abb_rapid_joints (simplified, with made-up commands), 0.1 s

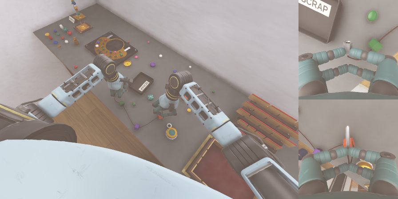R joints 39 -3 -58 65 49 -93 119, 395 72 50, -27 16 -95, 38 -89 -26, 0, tips 19 -7 109, 19 6 109, -19 5 110, -19 -5 110. L joints 5 42 -16 101 43 -83 28, 444 319 50, 15 -6 -99, -98 -16 -14, 5, tips 19 10 109, 19 -12 109, -19 -5 107, -19 5 107. Torso joints 791. Base. Head 22 60. Camera 115 27 674, 46 18 -87, 37 -93 0
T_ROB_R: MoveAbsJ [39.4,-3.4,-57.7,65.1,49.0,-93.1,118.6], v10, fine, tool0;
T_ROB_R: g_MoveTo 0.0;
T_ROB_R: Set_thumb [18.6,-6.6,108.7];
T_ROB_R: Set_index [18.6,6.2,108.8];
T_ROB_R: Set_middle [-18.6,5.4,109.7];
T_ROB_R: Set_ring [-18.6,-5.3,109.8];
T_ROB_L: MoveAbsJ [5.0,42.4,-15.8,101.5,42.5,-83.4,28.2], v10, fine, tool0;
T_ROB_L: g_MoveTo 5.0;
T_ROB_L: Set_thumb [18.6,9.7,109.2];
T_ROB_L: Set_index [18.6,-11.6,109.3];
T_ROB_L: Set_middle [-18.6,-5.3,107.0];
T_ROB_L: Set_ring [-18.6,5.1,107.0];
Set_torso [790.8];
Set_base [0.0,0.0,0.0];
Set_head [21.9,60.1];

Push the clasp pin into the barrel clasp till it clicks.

T_ROB_R: MoveAbsJ [37.6,-0.4,-57.4,67.9,58.3,-93.3,94.5], v150, fine, tool0;
T_ROB_R: Set_thumb [18.6,0.9,102.7];
T_ROB_R: Set_index [18.6,-5.3,99.3];
T_ROB_R: Set_middle [-18.6,-8.6,97.7];
T_ROB_R: Set_ring [-18.6,8.2,98.3];
T_ROB_L: MoveAbsJ [-0.3,43.6,-19.2,109.6,41.8,-70.4,13.6], v400, fine, tool0;
T_ROB_L: g_MoveTo 0.0;
T_ROB_L: Set_thumb [18.6,0.2,101.7];
T_ROB_L: Set_index [18.6,2.9,97.8];
T_ROB_L: Set_middle [-18.6,3.9,99.7];
T_ROB_L: Set_ring [-18.6,-4.6,98.8];
Set_base [0.0,0.1,0.0];
